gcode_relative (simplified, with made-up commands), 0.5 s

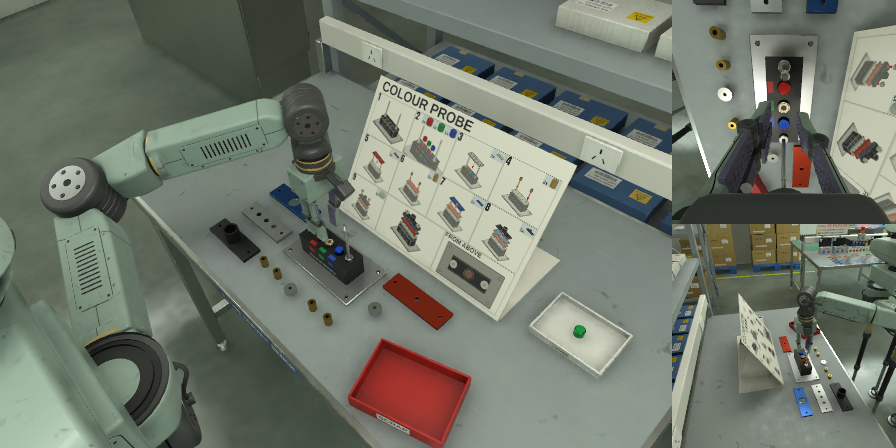R 657 156 118, 1 0 -100, 100 -2 1, 29. Base. Camera 267 -413 820, 41 56 -72, 73 -67 -11

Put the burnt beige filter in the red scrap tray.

G91 G1 X0.4 Y-0.1 Z-41.3
